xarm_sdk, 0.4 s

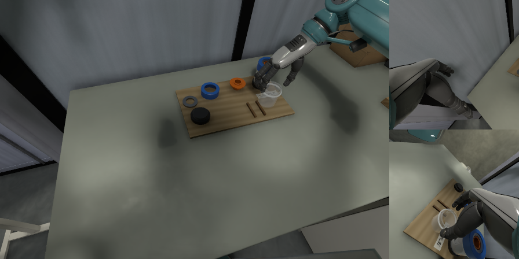R 565 -267 922, 0 0 -100, -20 98 0, 65, tips 15 6 124, 21 86 125, 4 87 125. L 527 252 1263, 0 0 -100, -100 0 0, 96, tips 15 12 123, 21 -106 124, 4 -106 125. Camera 169 -5 1281, 57 -4 -82, -7 -100 0
right.set_servo_cartesian([564.6, -266.6, 922.0, 180.0, 0.0, -168.4])
right.set_gripper_position(575)
right.move_thumb(15.2, 6.2, 124.4)
right.move_index(21.1, 85.5, 125.2)
right.move_middle(4.1, 86.8, 125.3)
left.set_servo_cartesian([526.6, 251.7, 1263.1, 180.0, 0.0, -90.0])
left.set_gripper_position(850)
left.move_thumb(15.2, 12.0, 123.1)
left.move_index(21.2, -105.7, 124.2)
left.move_middle(4.1, -106.2, 125.3)

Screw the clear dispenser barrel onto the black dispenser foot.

right.set_servo_cartesian([564.6, -266.0, 914.4, 180.0, 0.0, -168.4])
right.set_gripper_position(448)
right.move_thumb(15.2, 13.2, 124.4)
right.move_index(21.1, 76.6, 125.2)
right.move_middle(4.1, 78.6, 125.4)
left.set_servo_cartesian([526.6, 251.6, 1263.1, 180.0, 0.0, -90.0])
